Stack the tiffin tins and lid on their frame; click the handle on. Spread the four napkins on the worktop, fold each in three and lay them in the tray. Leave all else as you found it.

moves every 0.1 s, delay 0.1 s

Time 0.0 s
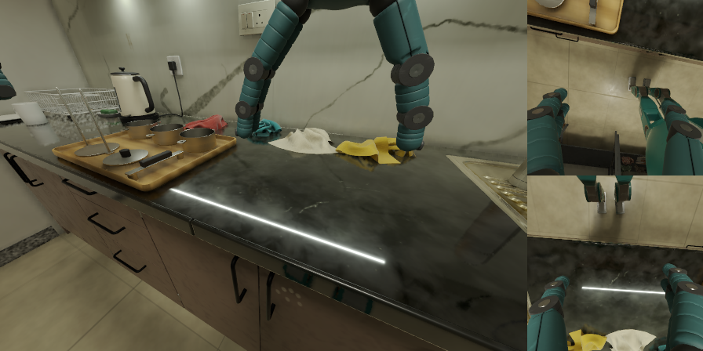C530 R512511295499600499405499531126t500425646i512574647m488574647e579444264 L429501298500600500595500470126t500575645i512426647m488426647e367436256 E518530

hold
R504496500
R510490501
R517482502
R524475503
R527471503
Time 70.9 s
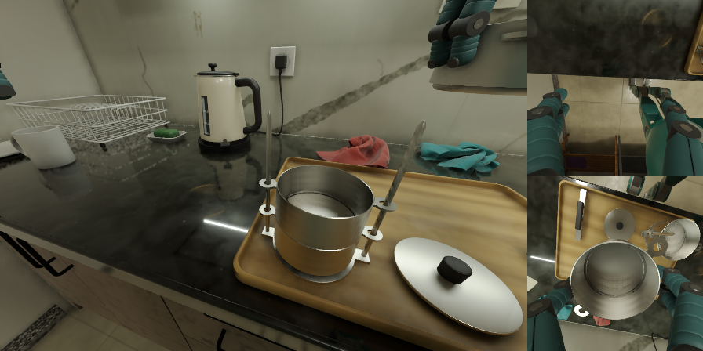C530 R559495300500600500400500501098t500442646i512557647m488557647e607445244 L431501294500600500596500471126t500575645i512426647m488426647e370436251 E518530

R483498497500512500500
R483499497500511500500
R483499497500511500500
R483498496500512500500
R483498496500512500500
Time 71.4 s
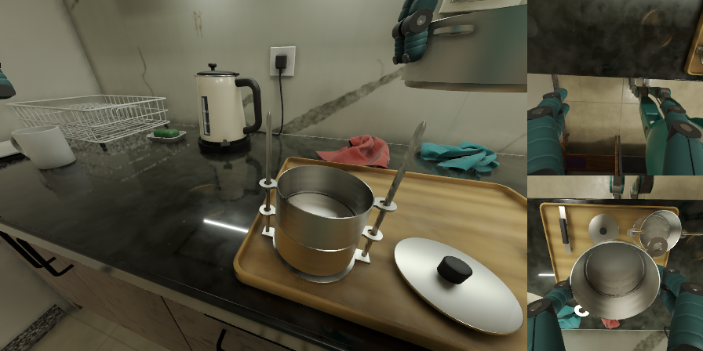C530 R548494298500600500403500526098t500442646i512557647m488557647e603444247 L431501294500600500596500471126t500575645i512426647m488426647e370436251 E518530

R483499496500512501500e492493504
R483499496500512501500
R483498497501512500500
R484498497500512500500
R483498497500512500500
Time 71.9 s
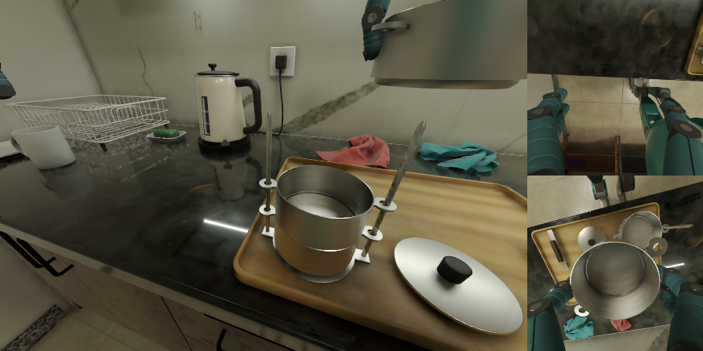C530 R539494295500600501412500548098t500442646i512557647m488557647e598441250 L431501294500600500596500471126t500575645i512426647m488426647e370436251 E518530

R483498497500512500500
R483498496500512500500
R483499496500512500500
R483499497501511501500
R483498497501511501500
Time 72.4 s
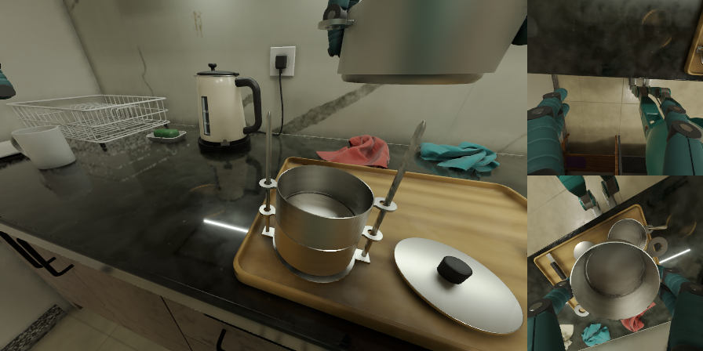C530 R530493293501600500425500567098t500442646i512557647m488557647e592438253 L431501293500600500596500471126t500575645i512426647m488426647e370436251 E518530

R483498496500512500500
R483499496500512500500
R485501497500511500500
R487505497500510500500
R491515498500507500500e494502504
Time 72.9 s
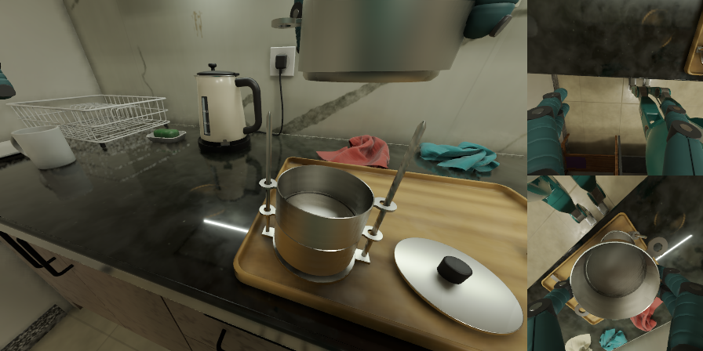C530 R521492292500600501440499580098t500442646i512557647m488557647e586436256 L431501294500600500596500471126t500575645i512426647m488426647e370436251 E518530

R495523499500503500500e497507504
R498525500500501501500e500511504
R500523500
R500519500
R500513500
